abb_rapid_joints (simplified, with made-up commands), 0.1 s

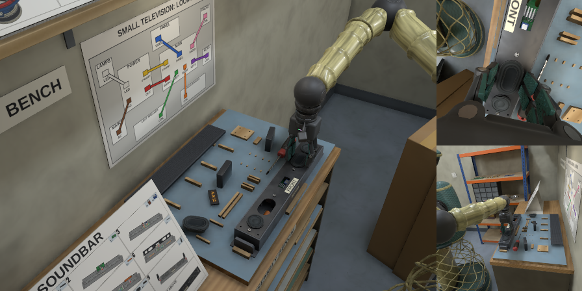R joints 118 62 61 130 98 79 -4, 559 -258 91, -1 0 -100, 93 -38 -1, 54. Torso joints 570. Base. Camera 631 727 897, 15 -77 -62, -98 -18 -1
MoveAbsJ [118.2,61.9,60.8,129.7,98.1,78.9,-4.3], v10, fine, tool0;
g_MoveTo 53.7;
Set_torso [569.5];
Set_base [0.0,0.0,0.0];

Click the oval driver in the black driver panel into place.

MoveAbsJ [118.8,62.0,61.0,129.5,98.7,79.3,-4.6], v80, fine, tool0;
Set_base [0.1,0.0,0.0];
